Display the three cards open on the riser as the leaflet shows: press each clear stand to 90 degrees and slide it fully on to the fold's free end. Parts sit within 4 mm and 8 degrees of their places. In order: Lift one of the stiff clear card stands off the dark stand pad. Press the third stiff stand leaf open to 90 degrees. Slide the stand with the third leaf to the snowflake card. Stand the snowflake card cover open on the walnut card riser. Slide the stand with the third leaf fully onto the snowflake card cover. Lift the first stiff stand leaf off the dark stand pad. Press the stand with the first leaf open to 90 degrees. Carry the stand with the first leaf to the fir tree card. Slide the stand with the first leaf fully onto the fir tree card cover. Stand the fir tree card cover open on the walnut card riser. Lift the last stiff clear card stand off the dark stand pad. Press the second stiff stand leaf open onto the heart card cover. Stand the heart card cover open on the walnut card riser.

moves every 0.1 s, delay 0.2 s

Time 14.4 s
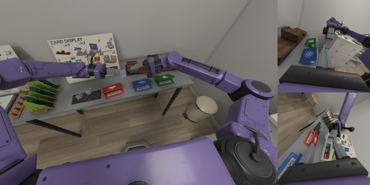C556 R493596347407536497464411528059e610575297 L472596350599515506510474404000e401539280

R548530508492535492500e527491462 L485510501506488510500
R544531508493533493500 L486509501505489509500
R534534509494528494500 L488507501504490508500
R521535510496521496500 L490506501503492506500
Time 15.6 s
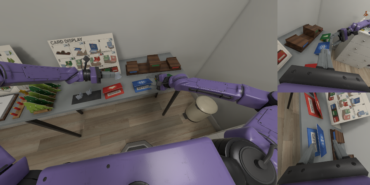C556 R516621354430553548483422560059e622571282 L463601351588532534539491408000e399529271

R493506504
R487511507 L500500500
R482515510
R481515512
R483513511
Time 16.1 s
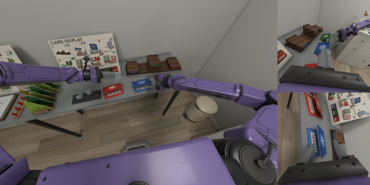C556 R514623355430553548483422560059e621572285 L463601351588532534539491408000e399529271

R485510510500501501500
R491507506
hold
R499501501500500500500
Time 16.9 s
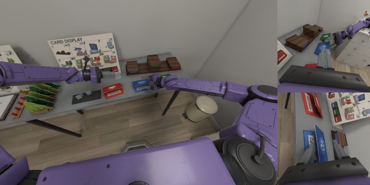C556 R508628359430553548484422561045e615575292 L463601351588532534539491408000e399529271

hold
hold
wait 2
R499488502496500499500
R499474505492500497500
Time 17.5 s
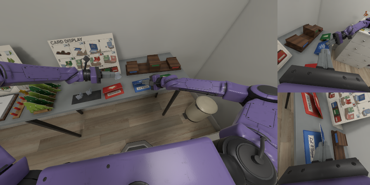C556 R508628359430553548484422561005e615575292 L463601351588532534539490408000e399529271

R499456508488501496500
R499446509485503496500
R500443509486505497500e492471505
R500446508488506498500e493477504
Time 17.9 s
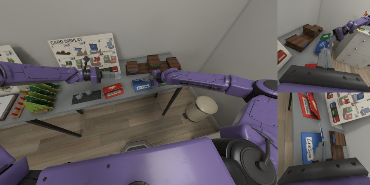C556 R507620361432559544482428568005e614569293 L463601351588532534539490408000e399529271

R501456507491506499500e494483503
R501467505494505499500e494487503
R500480504
hold
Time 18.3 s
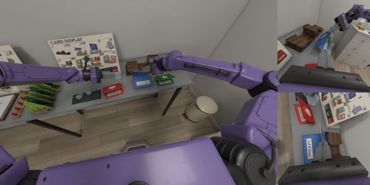C556 R508603364436566540485438577005e612560295 L463601351588532534539490408000e399529271

R500497501499501500500
hold
hold
hold
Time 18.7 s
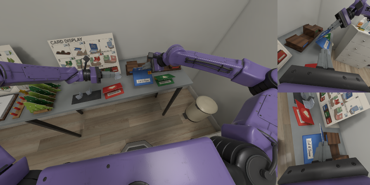C556 R508599365437567540487440579005e611558295 L463601351588532534539490408000e399529271

B504500502
B516500508
B532500513
B546500513
B552500513
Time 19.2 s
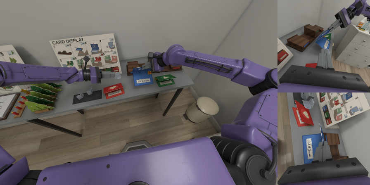C556 R508599365437567540487440579005e610558297 L462601352588532534539491408000e398529272

R500502503 B550500515
B541499512
B526499506
hold
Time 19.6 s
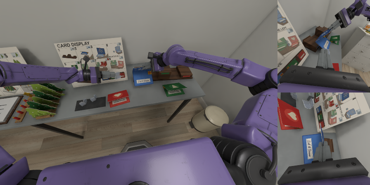C556 R508600364437567539487441580005e611558294 L463602351588532534539490408000e399529269

hold
hold
hold
hold
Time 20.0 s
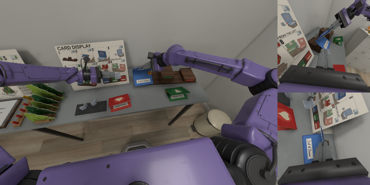C556 R508599365437567540487441579005e611558295 L463601351589532534538490408000e399529270

hold
hold
hold
hold
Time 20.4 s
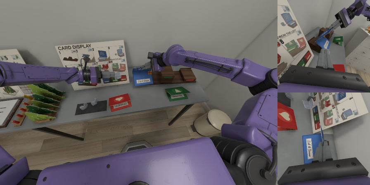C556 R508599364438567540487441579005e611558295 L463601351588532534539490408000e399529270

hold
R499495510498502500500 B500500500
R499489520497504499500
R498482531495506499500
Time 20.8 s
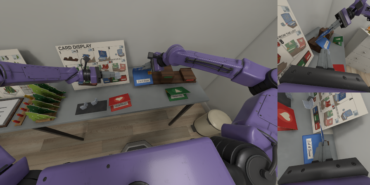C556 R508599365437567540487441579005e611558295 L463601351588532534539490408000e399529271

R498480538494507499500
R498486537494507499500
R499495531495506499500
R499506519e488503510
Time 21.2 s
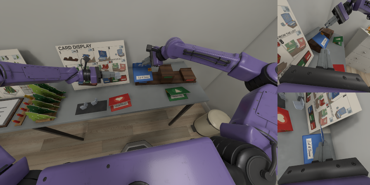C556 R507595373440570540491445583005e606555299 L463601351588532534539491408000e399529271

R500512509499503500500
R500511503
hold
hold
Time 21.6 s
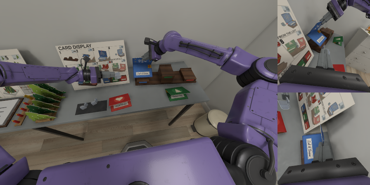C556 R507595381443572539495449586005e601554303 L463601351588532534539490408000e399529271

hold
hold
R501508499
R501515499
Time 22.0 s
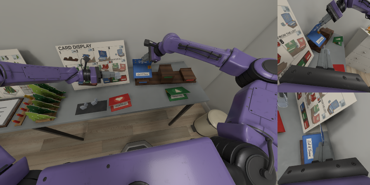C556 R507597381443572540495448586005e601555303 L463601351588532534539490408000e399529271

R500522499
R500524499
R500525499
R500525499499500500500
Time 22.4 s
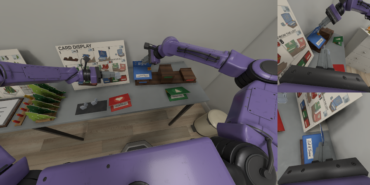C556 R507601381443572540495449586005e601556303 L463601351588532534539490408000e399529271

R500522499
R500519499e500510502
R500513499e500506501
R500507500e500505501
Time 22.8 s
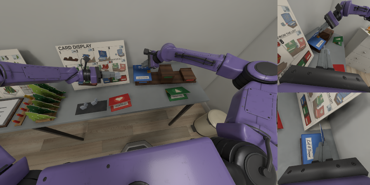C556 R507609381443572540495449586005e601558304 L463601351588532534539490408000e399529271

R500501504496500499500 L503503500500499501500
R500498507490500499500 L506508500501498501500
R500496512484500498500 L511514500501497502500
R499494515480500498500 L513518501502496503500
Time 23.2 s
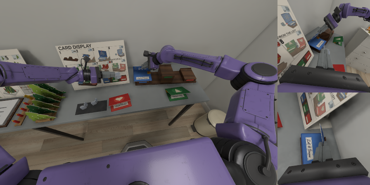C556 R507612381443573538495451587005e600560305 L463602351588533534539491408000e399529271

R499494517477500498500 L516521501502495504500
R498494518476500499500 L518523502503495505500
R498494518476500499500 L518523502502495504500
R498492513477499499500 L518521502502495504500
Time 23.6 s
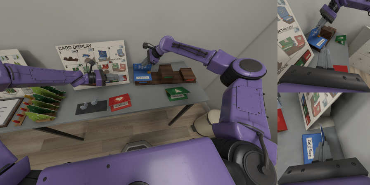C556 R507610386445581520495472596005e592559310 L467607352585535539543494410000e399530273

R500486493483494499500e472501509 L516518503502496503500
R502481469489488499500e501497499 L515514503502497503500
R505480451495484499500e525493491 L514511503501498502500
R507483444498482500500 L515508504501498501500
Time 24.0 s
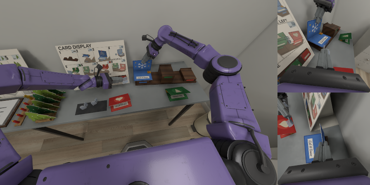C556 R507607388446584499491496600005e578560315 L473614352582537544548498412000e400534275

R506489451499484500500 L514507505
R504493463499488500500 L514505507
R502497478 L512504508e510503509
L512503508
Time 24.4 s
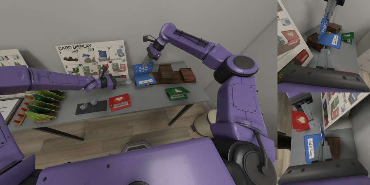C556 R508602372447584487473498596005e586558312 L478617354581538546550500413000e401537279

R501499495500498500500 L511503506
R501500498500499500500 L509502505
hold
hold
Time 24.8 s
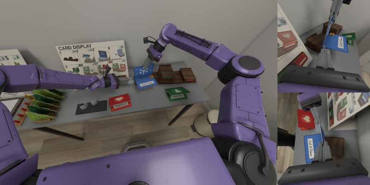C556 R508602368448584484469499595005e589557311 L482619356580538546550500413000e404538282

hold
L500500500
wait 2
L501500501502499501500
L502501502503499502500
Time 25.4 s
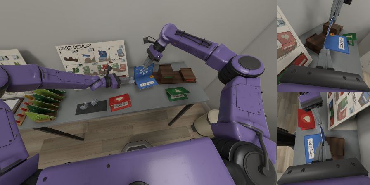C556 R509602368448584484469499595005e589557311 L483619357580537546550500413000e405539282

L503501502503499502500
L504502502
L504502502502500501500
L504502502
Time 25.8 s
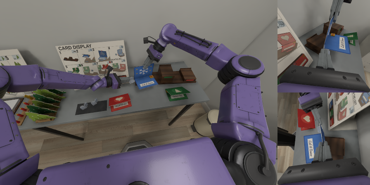C556 R509602368448584484469499595005e589557311 L483619358579538548551503414000e405539283

hold
L502501502
L502501502
L502501503
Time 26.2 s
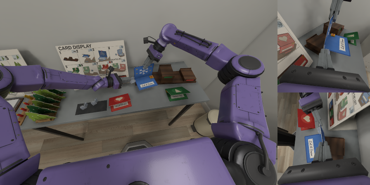C556 R509602368448584484469499595005e589557311 L484620358579537548550504414000e406540283

L501501503
L500501503500502500500
L500501503500504500500
L501501503500507500500
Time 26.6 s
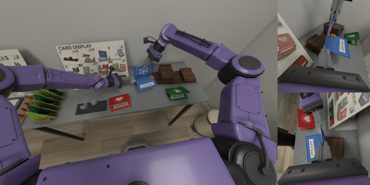C556 R509602368448584484469499595005e589557311 L485620359579537548550504414000e406541284

L502500504500509500500
L503500503500511501500
L503500503499511501500
L504500502499510501500
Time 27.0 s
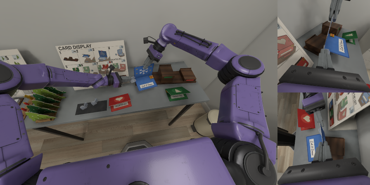C556 R509602368448584484469499595005e589557311 L485620360583537542544504410000e408541285

L505499502499508500500
L506499502500505500500
L508499502500503500500
L508499502
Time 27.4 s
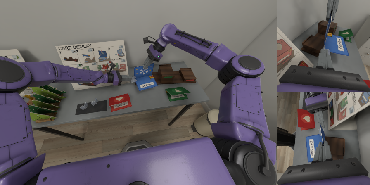C556 R509602368448584484469499595005e589557311 L487620361587538532533504406000e413542288

L507499502
L505500501
L503500501
hold
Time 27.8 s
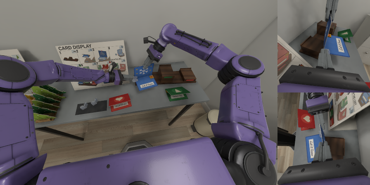C556 R509602368448584484469499595005e589557311 L489620362587538531532504405000e415542289

hold
hold
L500499500500500500512
hold
hold
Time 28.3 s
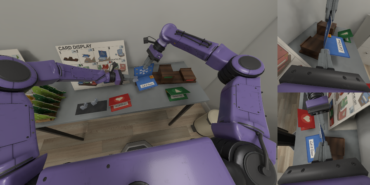C556 R509602368448584484469499595005e589557311 L490620362587538531532504405000e415542289

hold
L495498498
L485493494
L476488489
L471483482
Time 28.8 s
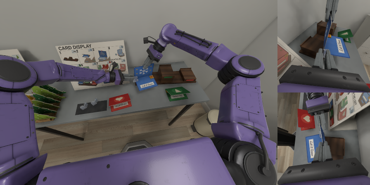C556 R509602368448584484469499595005e589557311 L489620362587538531532504405012e415542289

R499500507500502500500 L473481480
R498502519499506500500 L478482480
R497504535498512500500e476504511 L486487485
R496506549498516499500e465508514 L493493491
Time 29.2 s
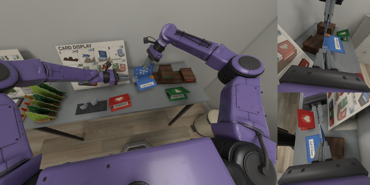C556 R509602368448584484469499595005e589557311 L481615358587538531532504405012e409537284

R496507553498518499500 L497498496
R496507549499516499500
R496508537499513500500
R498511523500508500500
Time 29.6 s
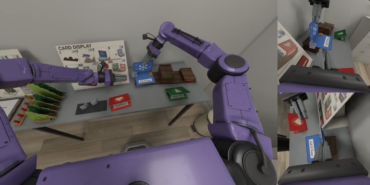C556 R507603381447584489483502599005e579559315 L478612354587538531532504405012e406534280

R499511512
hold
hold
hold
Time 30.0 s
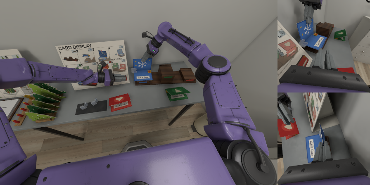C556 R507606391446584494495503600005e570561317 L477612354587538531532504405012e406534280

hold
R500501501499501500500
R499503502
R499504502498501500500
R499504501
